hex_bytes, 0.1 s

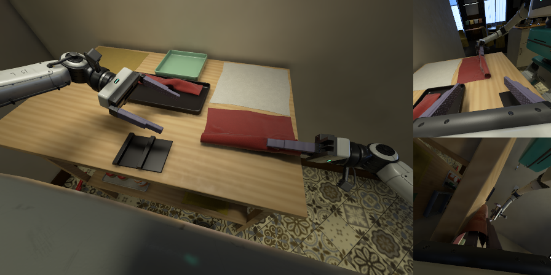R 188 391 257, -97 11 24, -19 -92 -35, 16. L -117 342 342, 89 41 -22, -24 0 -97, 128. Base. Head 14 54. Camera 423, 0 81 58, 100 0 0

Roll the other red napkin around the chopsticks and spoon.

7F47F87FD7F08178C9EB9800800800800800800000800800800800800
